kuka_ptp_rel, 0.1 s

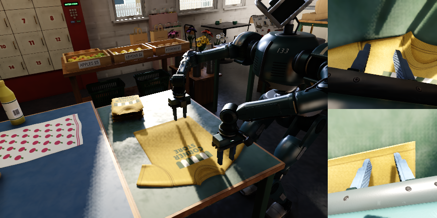R joints 75 42 -84 92 78 -85 -39, 493 -200 26, 0 1 -100, -100 0 0, 46. L joints 95 35 -115 90 -86 68 -37, 498 182 23, 1 0 -100, 100 0 1, 46. Torso joints 287. Base. Camera 966 688 618, -35 -81 -47, -90 43 -7

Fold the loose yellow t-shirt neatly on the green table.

R: PTP_REL {A1 -0.10, A2 -0.03, A3 -0.03, A4 -0.08, A5 -0.08, A6 0.10, A7 -0.03}
L: PTP_REL {A1 -0.14, A2 0.01, A3 -0.04, A4 -0.05, A5 -0.10, A6 -0.12, A7 -0.02}
